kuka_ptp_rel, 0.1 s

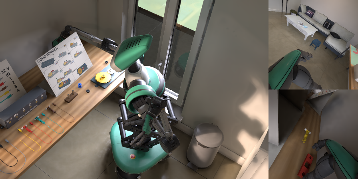R joints 59 60 -11 57 82 -77 -62, 601 -565 38, 12 -8 -99, 81 59 5, 86, tips 15 -4 125, 24 98 125, 6 97 125, -10 40 66, -22 39 59. L joints -25 49 128 141 82 -115 103, 222 502 349, 85 -1 -53, 8 -99 15, 96, tips 15 12 123, 21 -106 124, 4 -106 125, -13 -107 122, -28 -104 102. Torso joints 121. Base. Camera 460 1377 1613, -18 -67 -72, -98 18 8

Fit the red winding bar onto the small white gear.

R: PTP_REL {A1 -0.46, A2 0.17, A3 0.22, A4 0.09, A5 0.11, A6 0.19, A7 0.06}
R: GRIP(86.1)
